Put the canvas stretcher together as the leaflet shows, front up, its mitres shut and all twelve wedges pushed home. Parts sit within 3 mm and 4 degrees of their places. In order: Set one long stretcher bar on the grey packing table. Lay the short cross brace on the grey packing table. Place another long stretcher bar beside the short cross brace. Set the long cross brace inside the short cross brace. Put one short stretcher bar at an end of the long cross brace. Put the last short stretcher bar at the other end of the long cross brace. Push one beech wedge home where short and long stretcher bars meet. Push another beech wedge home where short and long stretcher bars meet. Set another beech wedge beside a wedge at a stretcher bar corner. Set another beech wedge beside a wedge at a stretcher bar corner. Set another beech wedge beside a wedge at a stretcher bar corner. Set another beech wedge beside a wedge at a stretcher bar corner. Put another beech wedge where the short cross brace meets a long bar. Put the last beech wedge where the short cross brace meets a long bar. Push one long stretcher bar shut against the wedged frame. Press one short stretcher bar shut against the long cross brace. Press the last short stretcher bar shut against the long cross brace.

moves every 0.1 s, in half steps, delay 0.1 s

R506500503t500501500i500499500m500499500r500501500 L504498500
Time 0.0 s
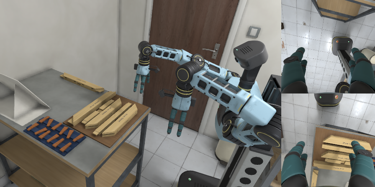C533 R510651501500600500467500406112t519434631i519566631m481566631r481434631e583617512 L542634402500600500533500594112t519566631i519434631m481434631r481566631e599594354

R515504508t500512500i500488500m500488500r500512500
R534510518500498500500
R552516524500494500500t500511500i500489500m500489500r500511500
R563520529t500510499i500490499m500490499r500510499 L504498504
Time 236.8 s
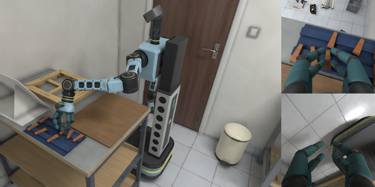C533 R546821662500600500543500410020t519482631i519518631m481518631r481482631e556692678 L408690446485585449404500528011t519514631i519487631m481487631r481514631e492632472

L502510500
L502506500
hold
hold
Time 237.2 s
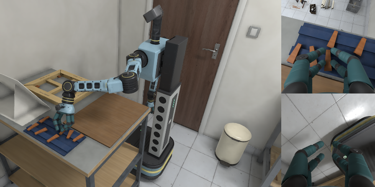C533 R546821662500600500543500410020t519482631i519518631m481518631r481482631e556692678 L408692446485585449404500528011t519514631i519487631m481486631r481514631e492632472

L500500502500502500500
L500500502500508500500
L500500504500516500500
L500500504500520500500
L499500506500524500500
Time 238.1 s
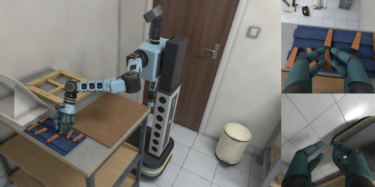C533 R546821662500600500543500410020t519482631i519518631m481518631r481482631e556692678 L407692447477585452410500544011t519514631i519487631m481486631r481514631e495631472

L500500504500526500500
L500500504500524502500r500499499
L500500504500518502500
L500498504
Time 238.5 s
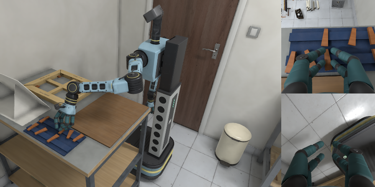C533 R546821662500600500543500410020t519482631i519518631m481518631r481482631e556692678 L407692448470585456418500557011t519514631i519487631m481486631r481514631e499632472

L500490502r500498499
L502482502500498500500m500502499
L511474513500490500500r500499500
L519470524500482500500m500501500r500500501
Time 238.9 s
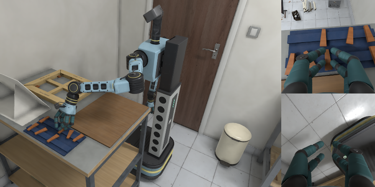C533 R546821661500600500543500410020t519482631i519518631m481518631r481482631e556692678 L407691448468584457419500559011t519514631i519487631m481486631r481513630e500631472

L519476524500482500500m500499500r500501501
hold
hold
hold
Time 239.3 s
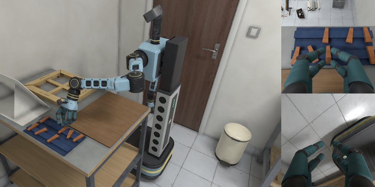C533 R546821662500600500543500410020t519482631i519518631m481518631r481482631e556692678 L409687451472584454414500552011t519514631i519487631m481486631r481514631e500630472

hold
L500504502500496500500t500506500i500494500m500494500r500506500
L498508502500494500500t500508500i500492500m500492500r500508500
L498508502m500493500
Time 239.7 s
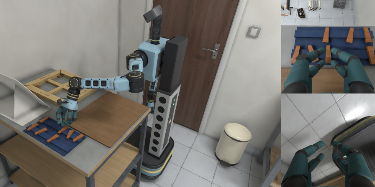C533 R546821662500600500543500410020t519482631i519518631m481518631r481482631e556692678 L409688452473585454414500550019t519518631i519483631m481482631r481517631e499630472

L498506502
L500512502
L502522502e496508500
L502526500
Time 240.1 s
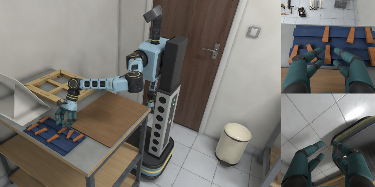C533 R546821662500600500543500410020t519482631i519518631m481518631r481482631e556692678 L409690452474585454413500549027t519522631i519479631m481478631r481521631e498631472

L502524500500500500500
L502516500
L502508502
hold
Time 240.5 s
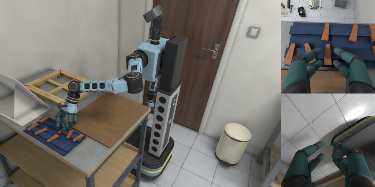C533 R546821662500600500543500410020t519482631i519518631m481518631r481482631e556692678 L409693451474585454413500549027t519522631i519479631m481478631r481521631e498631472

hold
hold
Lm500508500r500493500
Lm500511499r500489499
Lm500511499r500488499
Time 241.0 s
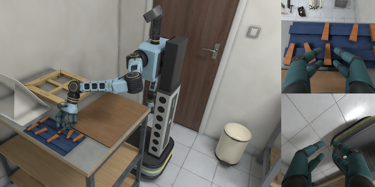C533 R546821662500600500543500410020t519482631i519518631m481518631r481482631e556692678 L409693452474585454413500549027t519522631i519479631m481481631r481519631e498631472

Lm500511498r500488498
Lm500512498r500487497
Lm500513497
hold
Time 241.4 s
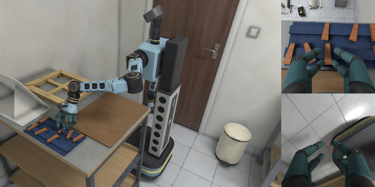C533 R546821662500600500543500410020t519482631i519518631m481518631r481482631e556692678 L409693452474585454413500549027t519522631i519479631m481483633r481516633e498631472

hold
Lr500487496
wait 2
L502484500
L499470508
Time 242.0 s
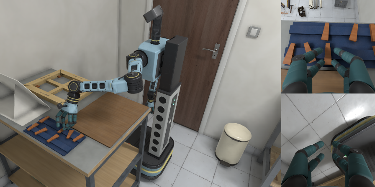C533 R546821662500600500543500410020t519482631i519518631m481518631r481482631e556692678 L409693452474585454413500549027t519522631i519479631m481484633r481516633e498631472

L491460543500498500500
L481460586500494500500e466504500
L473466618500492500500
L469472633498492500500
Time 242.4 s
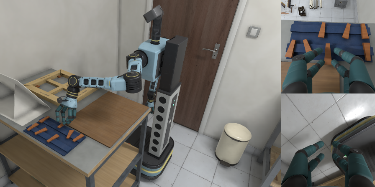C533 R546821662500600500543500410020t519482631i519518631m481518631r481482631e556692678 L406687462475585453412500547027t519522631i519479631m481483633r481516633e494631472

L469478637498492500500
L469480639500492500500
L471484640500490500500
L469486639500490500500
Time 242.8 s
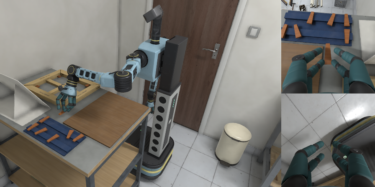C533 R546821662500600500543500410020t519482631i519518631m481518631r481482631e556692678 L401684484477584452410500543027t519522631i519479631m481483633r481516633e480631474

L469492639500492500500
L469496639500492500500
L471502640500492500500
L471508640500492500500
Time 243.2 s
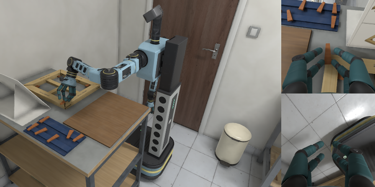C533 R546821662500600500543500410020t519482631i519518631m481518631r481482631e556692678 L395683507480584450408500538027t519522631i519479631m481483633r481516633e461633482

L472522632500492500500
L475536620500492500500
L485544583
L493544546
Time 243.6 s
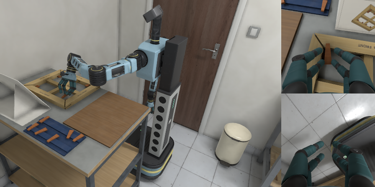C533 R546821662500600500543500410020t519482631i519518631m481518631r481482631e556692678 L390688527482584449406501534027t519522631i519479631m481483633r481516633e446636494

L500532516
hold
hold
hold
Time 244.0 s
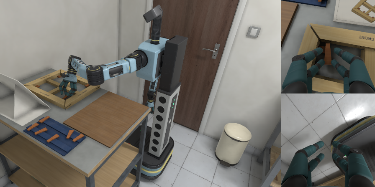C533 R546821662500600500543500410020t519482631i519518631m481518631r481482631e556692678 L390692529482584449406501534027t519522631i519479631m481483633r481516633e445637496

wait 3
L502498498
hold
L502498498
hold
hold
L502498498504502500500
L502496496506504501500
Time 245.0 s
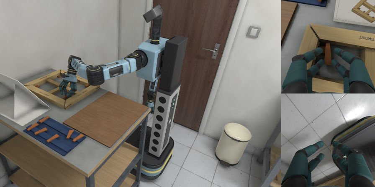C533 R546821662500600500543500410020t519482631i519518631m481518631r481482631e556692678 L390692529482584449406500534027t519522631i519479631m481483633r481516633e445637495

L501496492
L497496488
L496498485
L494498485
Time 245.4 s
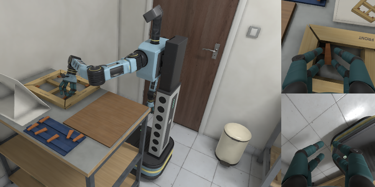C533 R546821662500600500543500410020t519482631i519518631m481518631r481482631e556692678 L390692527481585452406499535027t519522631i519479631m481483633r481516633e447637494

hold
L499498494
hold
hold
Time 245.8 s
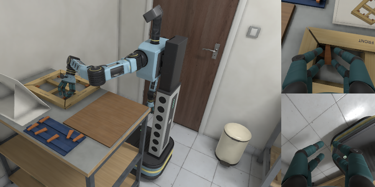C533 R546821662500600500543500410020t519482631i519518631m481518631r481482631e556692678 L389692526481586452407499535027t519522631i519479631m481483633r481516633e447637493

hold
L499498492502500500500
L497498488502500498500
L494500481
L494500481502500498500
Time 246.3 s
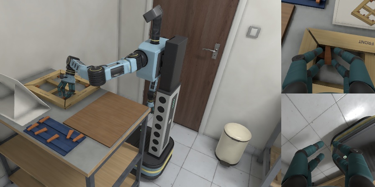C533 R546821662500600500543500410020t519482631i519518631m481518631r481482631e556692678 L388692524482586452406500535027t519522631i519479631m481483633r481516633e448637492

hold
hold
hold
hold
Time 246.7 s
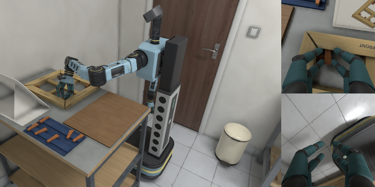C533 R546821662500600500543500410020t519482631i519518631m481518631r481482631e556692678 L387692522482586453406500535027t519522631i519479631m481483633r481516633e448636492

Lm500498500r500507500
Lm500497500r500510500
Lm500495500r500509499
Lm500496500r500510499
Lm500499499r500506499
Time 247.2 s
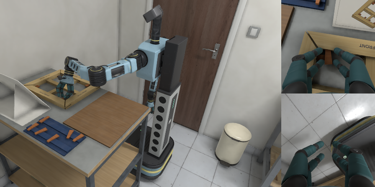C533 R546821662500600500543500410020t519482631i519518631m481518631r481482631e556692678 L387692522482586453406500535027t519522631i519479631m481480633r481524633e448636492

Lr500502499
hold
Lm500501499
Lm500500499
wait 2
L505500509
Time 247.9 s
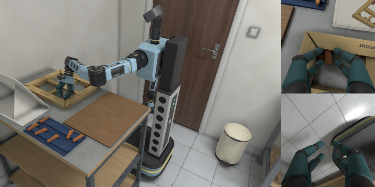C533 R546821662500600500543500410020t519482631i519518631m481518631r481482631e556692678 L387692522482586453406500535027t519522631i519479631m481480631r481527632e448636492

L506502519
L503502526500506502500
L497502530500514504500
L489500525499518506500
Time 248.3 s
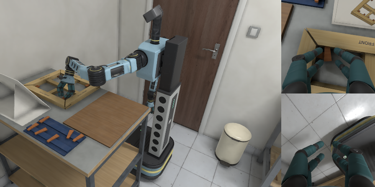C533 R546821662500600500543500410020t519482631i519518631m481518631r481482631e556692678 L387693526480586453408499538027t519522631i519479631m481480631r481527632e447637493

L482498520499520508500
L476498514499518506500
L475498509499516506500
L486498500
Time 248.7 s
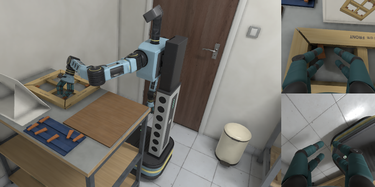C533 R546821662500600500543500410020t519482631i519518631m481518631r481482631e556692678 L383693528473585455412497547027t519522631i519479631m481480631r481527632e446637494

L499498492
L508496485
L510496483
L510496483
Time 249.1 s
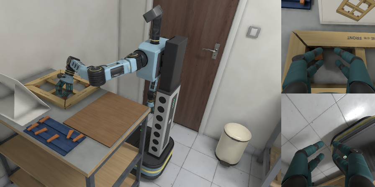C533 R546821662500600500543500410020t519482631i519518631m481518631r481482631e556692678 L383692527471585456413496549027t519522631i519479631m481480631r481527632e448637492

L508498483
L506498485
L502498486
hold
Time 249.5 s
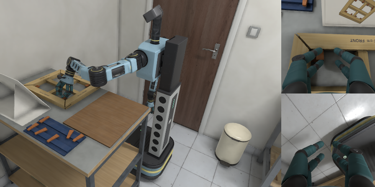C533 R546821662500600500543500410020t519482631i519518631m481518631r481482631e556692678 L384692524471585456413496549027t519522631i519479631m481480631r481527632e450636491

hold
L504498502
L507494507
L509478507
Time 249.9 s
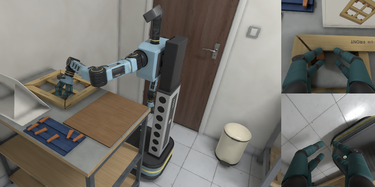C533 R546821662500600500543500410020t519482631i519518631m481518631r481482631e556692678 L384692524471585456413496549027t519522631i519479631m481480631r481527632e450636491

L514462502
L527458493
L540464488
L535476490
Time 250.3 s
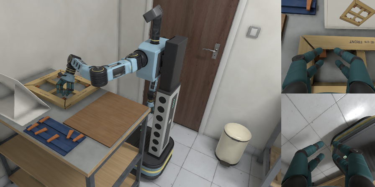C533 R546821662500600500543500410020t519482631i519518631m481518631r481482631e556692678 L387686524470585456413495549027t519522631i519479631m481480631r481527632e452635489

L523488492
hold
hold
hold
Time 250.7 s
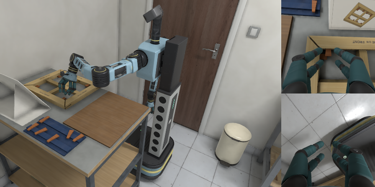C533 R546821662500600500543500410020t519482631i519518631m481518631r481482631e556692678 L390685523471585456413495549027t519522631i519479631m481480631r481527632e454635487

L507492456500502500500m500498500r500494499
L513486415498504500500
Re500502500 L517484379498506500500r500495500e587490443
L520488367498506498500e594494446
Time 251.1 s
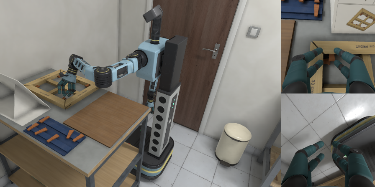C533 R546821662500600500543500410020t519482631i519518631m481518631r481482631e556692678 L391684515470585456414496550027t519522631i519479631m481479631r481523631e457634484

L521494365498506498500
L519496365498506498500
L519498365498506498500
L521498363
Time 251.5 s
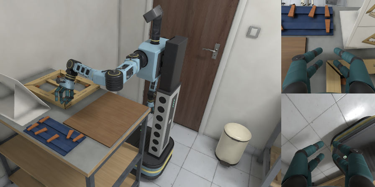C533 R546821662500600500543500410020t519482631i519518631m481518631r481482631e556692679 L394683490470585457416497554027t519522631i519479631m481478631r481522631e476632475

L521500363498506500500e579496480
L521500363498506500500e572498486
L521502365498506500500e559502490
L521504365498504500500e551500493
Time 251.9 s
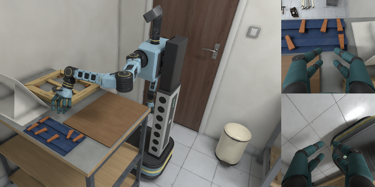C533 R546821662500600500543500410020t519482631i519518631m481518631r481482631e556692679 L397683471469585457417498556027t519522631i519479631m481478631r481522631e486631473

L519506365498506500500e539500496
L519508365498506500500e530502497
L520514367498506500500e520504498
L519516379496504500500e510504499
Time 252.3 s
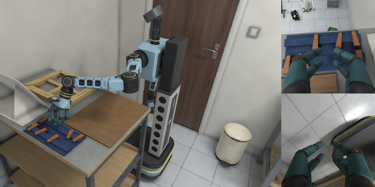C533 R546821662500600500543500410020t519482631i519518631m481518631r481482631e556692679 L400685446468585458420499559027t519522631i519479631m481478631r481522631e494632472

L513512415e504506498
L509506455498502500500e500506500
Le500504500
hold
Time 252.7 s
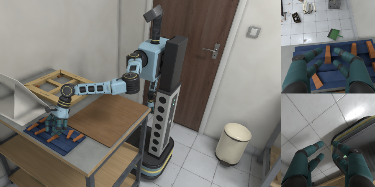C533 R546821661500600500543500410020t519482631i519518631m481518631r481482631e556692678 L402687435468585458420500561027t519522631i519479631m481478631r481522631e494632472

hold
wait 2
L500498502
L500498504
hold
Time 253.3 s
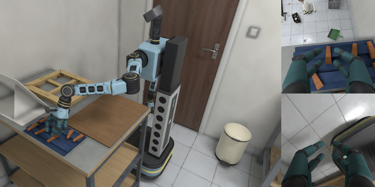C533 R546821662500600500543500410020t519482631i519518631m481518631r481482631e556692678 L402687435468585458420500561027t519522631i519479631m481478631r481522631e494633472

hold
hold
L502516502
L502530504500498500500
L502536502
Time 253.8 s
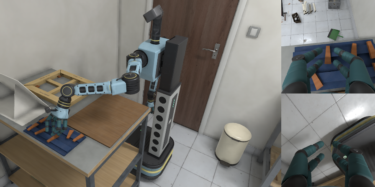C533 R546821662500600500543500410020t519482631i519518631m481518631r481482631e556692678 L402688435468585458420500561027t519522631i519479631m481478631r481522631e494633472

L502530502
L502518502
L504508502
hold
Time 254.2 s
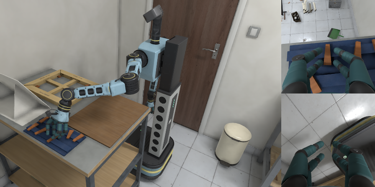C533 R546821662500600500543500410020t519482631i519518631m481518631r481482631e556692678 L401693435469585458420500560027t519522631i519479631m481478631r481522631e493633472

hold
L502498500
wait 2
Lm500508500r500492500
Lm500511499r500488499
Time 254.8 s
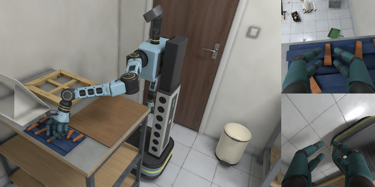C533 R546821662500600500543500410020t519482631i519518631m481518631r481482631e556692678 L402694435469585458420500560027t519522631i519479631m481479631r481521631e493633472

Lm500512499r500488499
Lm500512498r500487497
Lm500514497r500486496
hold
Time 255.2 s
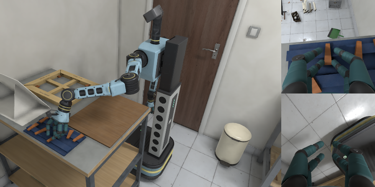C533 R546821662500600500543500410020t519482631i519518631m481518631r481482631e556692678 L402694435469585458420500560027t519522631i519479631m481483633r481516632e493633472

hold
hold
hold
L502480502
L502458502
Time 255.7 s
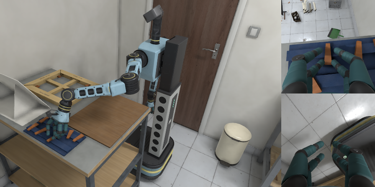C533 R546821662500600500543500410020t519482631i519518631m481518631r481482631e556692678 L402693435469585458420500560027t519522631i519479631m481484633r481516633e493633472

L502434500
L502424500
L502440500e504496500
hold
